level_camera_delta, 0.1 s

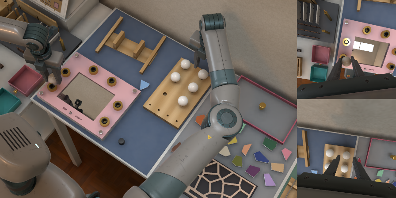R 186 1349 845, 0 100 0, 82 0 -58, 52. L -374 1352 807, 0 100 0, 96 -1 -27, 37. Base. Camera 2226, -1 88 47, 100 2 0

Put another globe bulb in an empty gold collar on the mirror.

R501505504501500500500 L481508500501500501497 B500500500
